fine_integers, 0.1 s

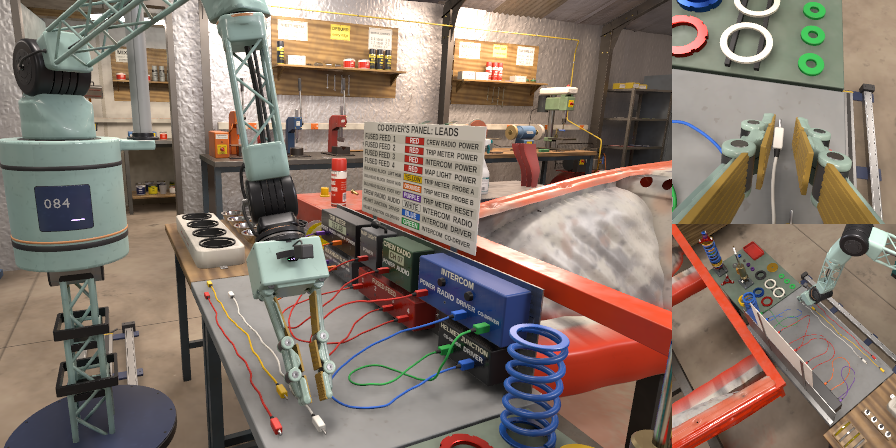R 896 379 63, 61 -1 -79, -1 -100 0, 22. Camera 1513 123 483, -88 42 -23, 42 91 1
89636,37900,6346,29703,-184,10145,2196

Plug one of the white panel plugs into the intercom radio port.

89617,37973,6111,29695,-182,10162,2195
